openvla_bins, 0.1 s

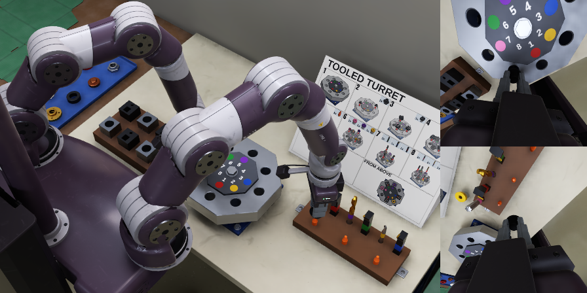R 229 143 1406, 4 64 77, 9 77 -64, 18. L -61 54 1555, 3 64 77, 9 77 -64, 18. Base. Camera 1362, -4 -63 -77

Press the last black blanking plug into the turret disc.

128 128 128 128 128 128 25 128 129 128 128 128 128 24 128 128 128
